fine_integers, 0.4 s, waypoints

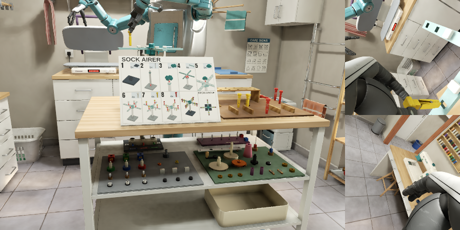R 389 -552 1311, 0 0 -100, 100 0 0, 96, tips 15 -12 123, 21 106 124, 4 106 125. L 534 95 1259, 37 -21 -90, 49 87 1, 7, tips 16 -31 124, 16 -61 125, 6 -45 62. Base. Camera 1560 1115 1208, -78 -56 -27, -59 81 2
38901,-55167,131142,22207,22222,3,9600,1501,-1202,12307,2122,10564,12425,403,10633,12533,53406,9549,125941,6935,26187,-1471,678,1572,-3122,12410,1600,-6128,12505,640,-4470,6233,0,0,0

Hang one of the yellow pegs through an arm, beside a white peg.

38902,-55146,131142,22206,22223,1,9600,1500,-1198,12309,2123,10560,12426,403,10630,12534,53485,9786,124747,7157,26052,-1680,0,1719,-4208,12112,1723,-5221,12223,639,-4473,6225,1,-4,1
